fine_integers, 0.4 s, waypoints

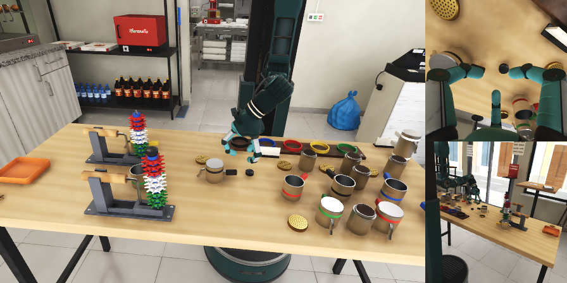R 329 -117 74, -1 -1 -100, 6 100 -1, 49, tips 0 -34 138, 29 16 138, -28 16 138. Base. Camera 1001 -203 521, -86 -2 -51, -4 100 3
32937,-11674,7390,-942,-31353,121,4945,0,-3350,13804,2850,1646,13811,-2829,1633,13792,0,0,0

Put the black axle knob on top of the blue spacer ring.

33124,-9214,3126,-1081,-31417,-40,4970,0,-3344,13804,2890,1634,13822,-2868,1621,13803,-4,0,-3
